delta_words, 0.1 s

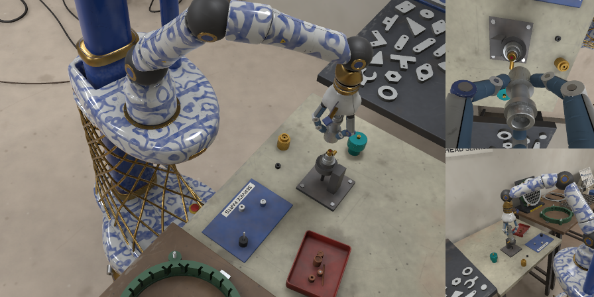R 303 1013 880, 0 100 2, -49 -1 87, 32, tips 0 -23 146, 21 12 146, -21 12 146. Base. Camera 1213, 2 78 62, 100 -2 0

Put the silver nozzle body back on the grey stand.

R left 2 up 5 near 23 ccw 3 close 15t500515493i480490489m520488489 B500500500
